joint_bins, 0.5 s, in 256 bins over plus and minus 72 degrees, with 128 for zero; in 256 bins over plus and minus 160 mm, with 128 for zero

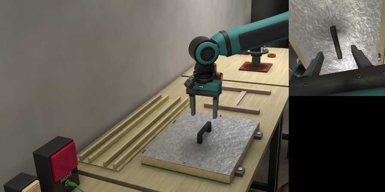R joints -31 -6 107 0 79 127, 515 275 121, 0 0 -100, 100 -9 0, 68. Base. Camera 220 1420 646, 38 -85 -36, -92 -39 -6

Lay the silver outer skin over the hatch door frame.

128 128 121 128 136 128 157 128 128 128
